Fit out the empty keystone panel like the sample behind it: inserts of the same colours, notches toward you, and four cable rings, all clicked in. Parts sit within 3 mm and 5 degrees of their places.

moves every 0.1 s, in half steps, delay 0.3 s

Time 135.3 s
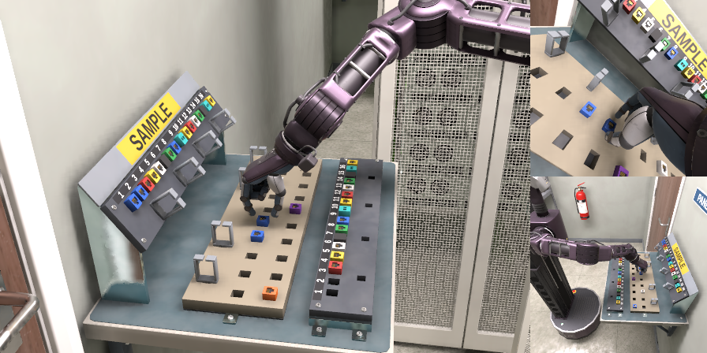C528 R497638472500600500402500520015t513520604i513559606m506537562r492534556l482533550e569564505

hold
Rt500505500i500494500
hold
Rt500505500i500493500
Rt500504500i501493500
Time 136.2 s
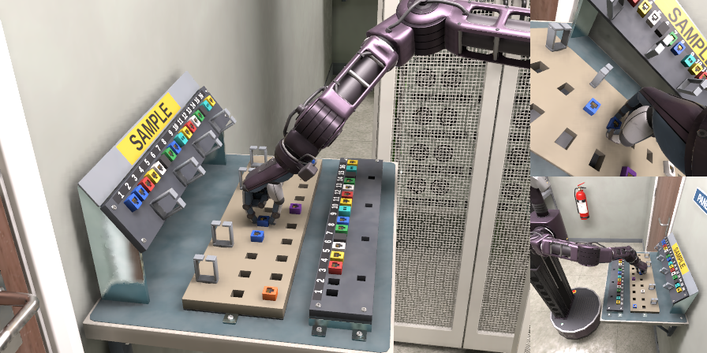C528 R497641472500600500402500520009t513524605i512555606m506537562r492534556l482533550e569567504

Rt501510497i502489497m500500497l501500498
R503492497m500500497r500500498l501500498
R503484497r500500498
R501472498t500509498m500500497r500500498l500500498
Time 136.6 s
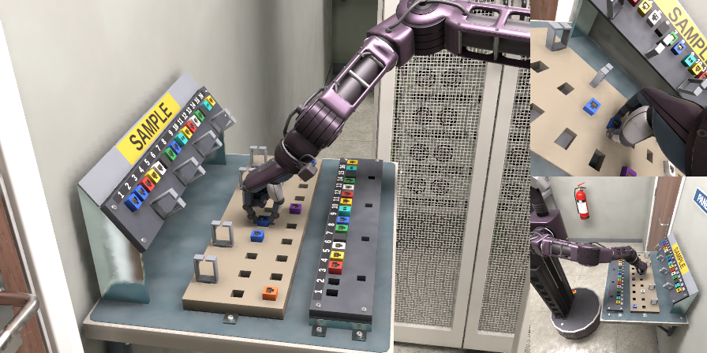C528 R497641472500600500402500520007t513525604i513553605m506537560r492534553l483533549e569567504

R503462497
R509458487m500500497r500500498l500500498
R516458475
R529470450e499472490
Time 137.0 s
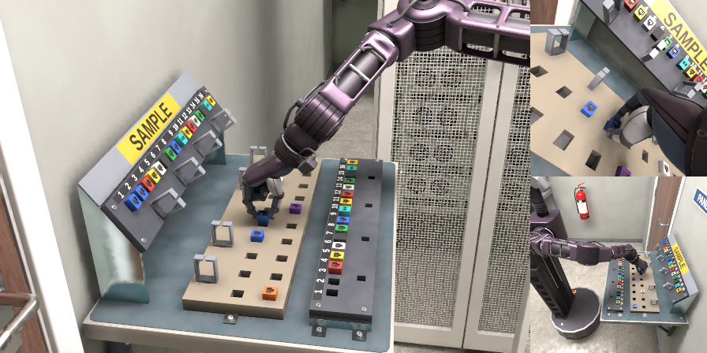C528 R497637472500600500402500520007t513525604i513553606m506537557r492534551l483533546e569565505

R544484429t502510497m500501498r499501498l500501499e493478481
R552496414e486486473
R552498412e482490468
R552500412
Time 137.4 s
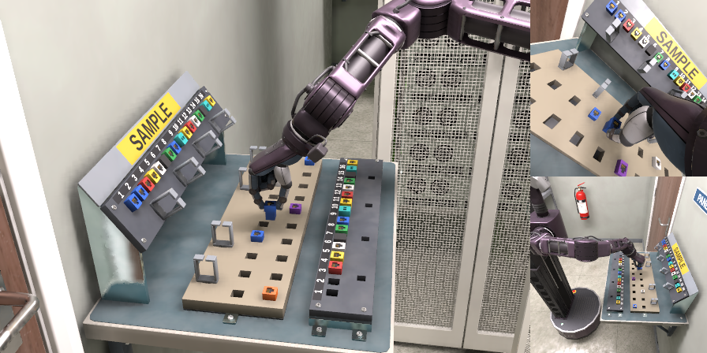C528 R502630465500600500402500520007t512525605i513553606m506537554r492533549l483533545e570560505

R554500414i501490497r500501499l500501499
R554500414
R552500414e476498445
R543506427e479502448
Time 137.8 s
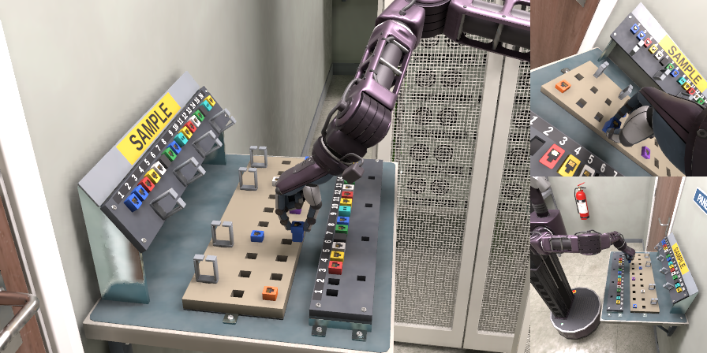C528 R512630447500600500402500520008t513525604i513553606m506538553r491534548l482534544e566557498

R534514444e483506457
R520520469
R509520487
R501512498
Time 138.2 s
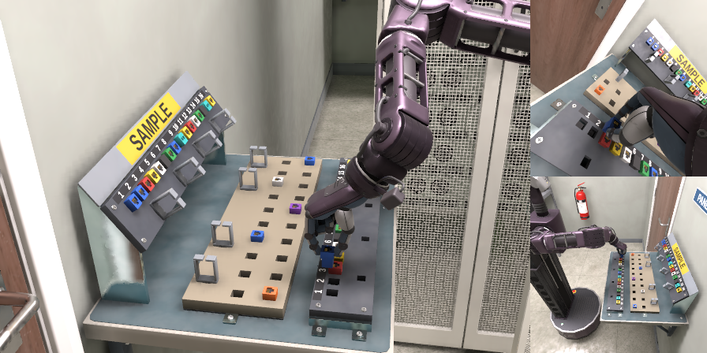C528 R522631431500600500402500520008t513525604i513553606m506538553r492535547l482535543e562557487

hold
hold
hold
R502500499501498502500
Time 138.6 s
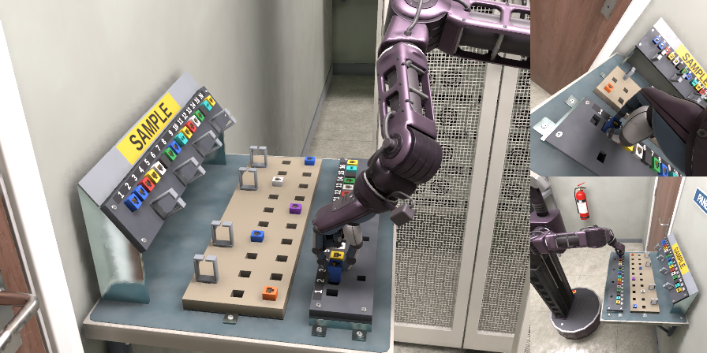C528 R524634428500600500402500520008t513525604i513553606m506538553r492535547l482535543e560560484

R500502500
R500506500501498502500
R499508498
R499510498
R501512498
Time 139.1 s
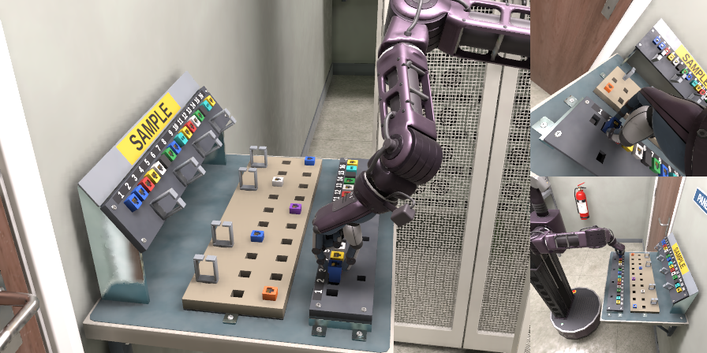C528 R524634429499600500402499519008t513525604i513553606m506538553r492535547l482535543e560560484

R502512499
R502510499
R501510498
R501510498
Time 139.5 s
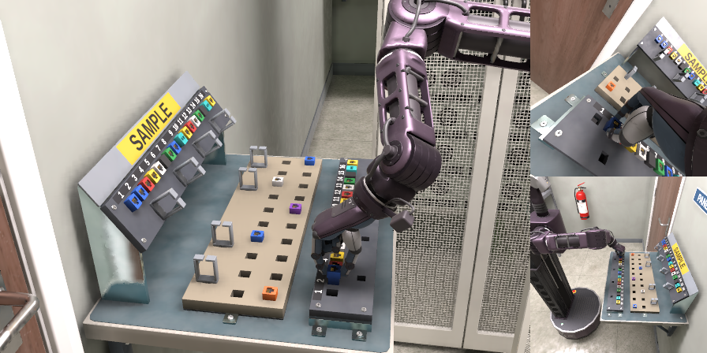C528 R524637429499600500402499518008t513525604i513553606m506538553r492535547l482535543e560562484

hold
hold
Rt500509498r500501500
R502500499t500504499i501495499
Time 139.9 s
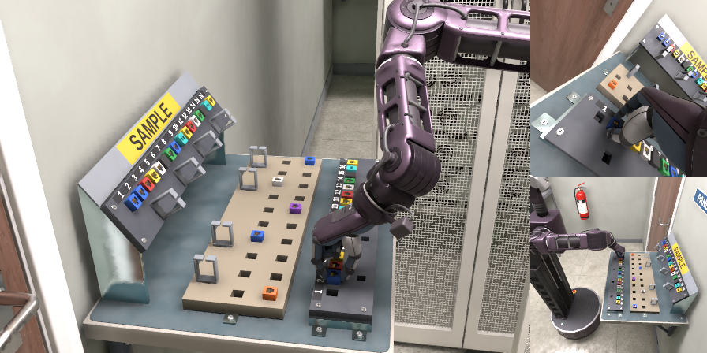C528 R523639429499600500402499518008t513525604i513553606m506538553r492535547l482535543e559563484

R502502499t500499500i500501500r500499500
Rt500498500i500502500r500499500
R501500498t500496500i499504500
R501492498t500493500i500508500m500499502r500500502l500500501
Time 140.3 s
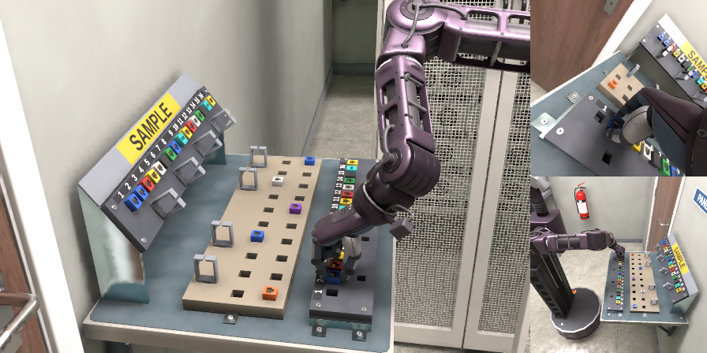C528 R523639429499600500402499518008t513524604i513553606m506538553r492536547l482535543e559564484

R498482499499502498500t500495500i500506500m500500505r500499503l501498503
R492480502m500500505l500498504
R486482502m500500505r500499505l500499502
R480490504m499500505l500500501
